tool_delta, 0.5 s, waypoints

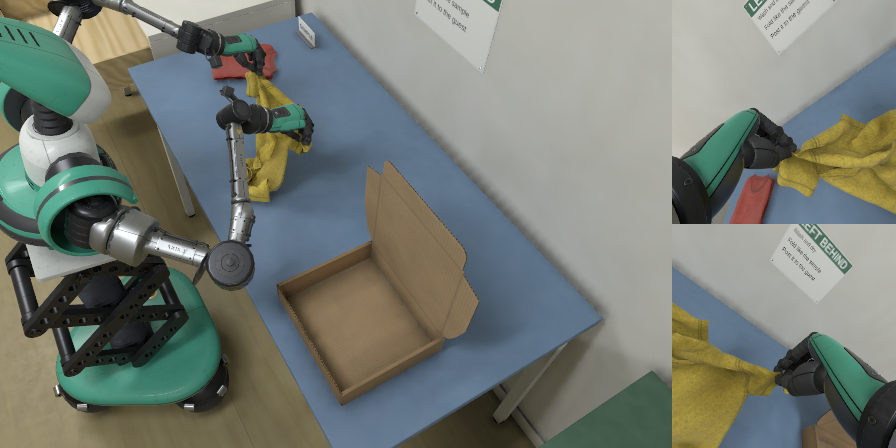R -79 959 1004, 29 94 17, 82 -33 47, 0, tips 14 41 125, 23 53 126, 3 52 126, -12 47 122, -28 49 109. L -205 960 1263, 29 94 17, -82 34 -47, 0, tips 14 -45 124, 26 -47 124, 3 -53 126, -13 -47 122, -27 -49 109. Base. Camera 1194, 1 80 60, 100 -1 0

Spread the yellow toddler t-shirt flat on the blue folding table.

R493500418487501500500t504530486i497482492m501491495r500500500l500500500 L494513414512499500500t505472487i494511494m501511494r500499500l500500500 B500500500
